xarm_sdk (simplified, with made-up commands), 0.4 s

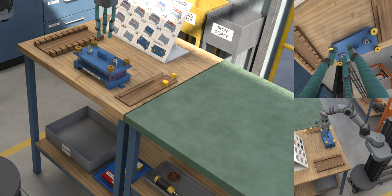R 540 -306 1029, 0 0 -100, 30 -95 0, 39. Base. Camera -559 -1476 1812, 64 52 -57, 68 -73 10
arm.set_servo_cartesian([540.0, -305.8, 1029.0, 180.0, 0.3, 17.5])
arm.set_gripper_position(261)
base.move(0.0, 0.0, 0.0)

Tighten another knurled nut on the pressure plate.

arm.set_servo_cartesian([540.9, -383.2, 1044.4, 180.1, 0.3, 54.9])
